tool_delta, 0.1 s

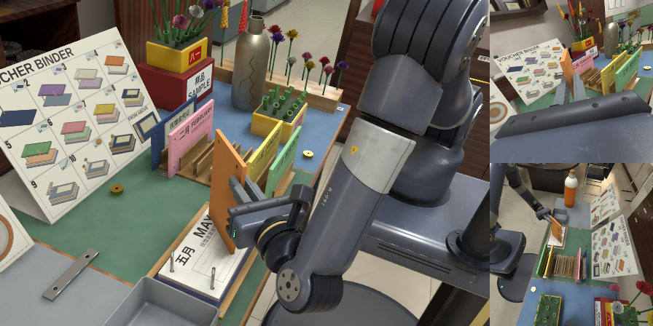R 41 432 549, -42 0 91, 91 -1 42, 11. Base. Camera 621, 7 58 81, 99 -11 0

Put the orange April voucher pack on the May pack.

R500500500500500500489 B500500500
